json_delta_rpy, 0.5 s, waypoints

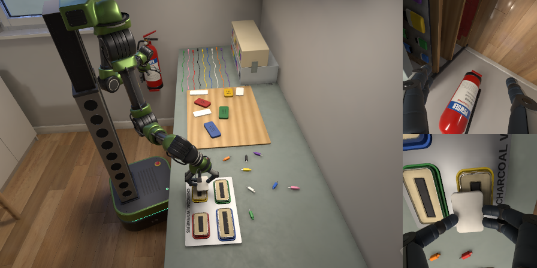R 244 -666 904, 1 0 -100, -94 34 -1, 37, tips 0 -27 129, 12 27 131, -12 27 131. L 281 427 866, 33 34 -88, -94 6 -33, 126, tips 0 75 145, 12 -74 147, -12 -74 147. Base. Camera 21 -1331 1813, 25 70 -67, 92 -38 -6

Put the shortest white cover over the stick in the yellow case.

{"right": {"position": {"x": -10.8, "y": -8.5, "z": -3.1}, "rotation": {"roll": -0.2, "pitch": 0.1, "yaw": -0.1}, "grip": 0.18, "thumb": {"thumb_x": 0.0, "thumb_y": 22.1, "thumb_z": -13.1}, "index": {"index_x": 0.0, "index_y": -17.9, "index_z": -8.0}, "middle": {"middle_x": 0.0, "middle_y": -17.9, "middle_z": -8.0}}, "left": {"position": {"x": 0.2, "y": 0.3, "z": -0.3}}}
